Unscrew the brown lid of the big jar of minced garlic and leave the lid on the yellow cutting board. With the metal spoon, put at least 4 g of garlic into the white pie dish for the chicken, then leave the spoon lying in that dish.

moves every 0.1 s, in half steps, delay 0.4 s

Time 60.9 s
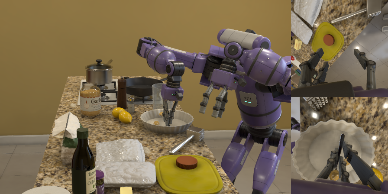C516 R530650680491600499402491485009e503578757 L570615604473594478554533577096e660589592

R500510500
R500512500
R500514500
R500512500
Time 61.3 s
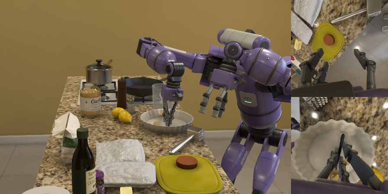C516 R530651680491600500402491485009e503578757 L570615604473594478554533577096e660589592

R500506500
R500502500500500500519
hold
hold
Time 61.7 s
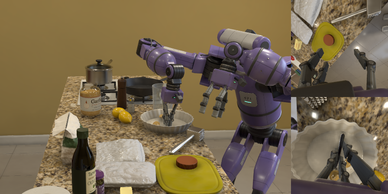C516 R530654680491600499402491485009e503579757 L570615604473594478554533577096e660589592

hold
hold
hold
hold
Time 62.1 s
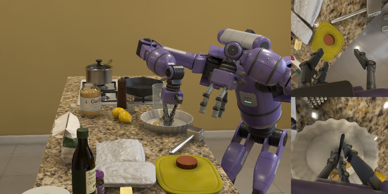C516 R530655680491600499402491485010e503579757 L570615604473594478554533577096e660589592

hold
hold
hold
R500492500
